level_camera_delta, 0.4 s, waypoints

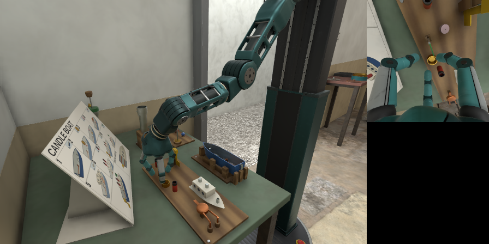R -91 403 538, 2 100 6, 96 0 -26, 43, tips 0 -30 152, 26 15 153, -26 15 153. Base. Camera 460, -1 38 93, 100 3 0

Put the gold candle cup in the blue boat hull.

R501530499501501500501t500499501i500500500m500500500 B500500500
